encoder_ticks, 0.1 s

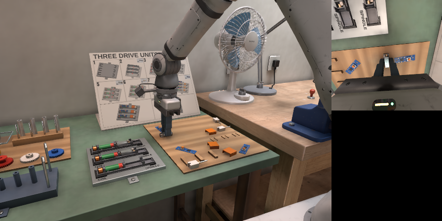R joints -22 28 107 0 45 -71, 533 191 865, 0 0 -100, 100 5 0, 16. Torso joints 417. Camera -95 420 1172, 89 -32 -33, -34 -94 0
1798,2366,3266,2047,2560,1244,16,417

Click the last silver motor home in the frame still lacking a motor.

1798,2361,3266,2047,2564,1244,0,417
